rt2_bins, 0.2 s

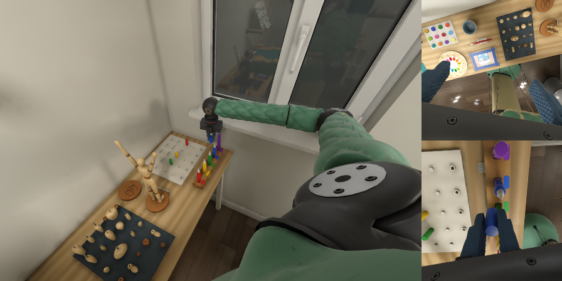R 703 -484 976, 0 0 -100, -79 -62 0, 16. L 562 308 1551, 0 0 -100, 0 -100 0, 110. Base. Head -37 43. Camera 127 -51 1651, 58 -43 -69, -60 -80 0

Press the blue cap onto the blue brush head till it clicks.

0 124 116 130 128 128 139 255 128 128 128 128 128 128 0 128 128 128 128 128
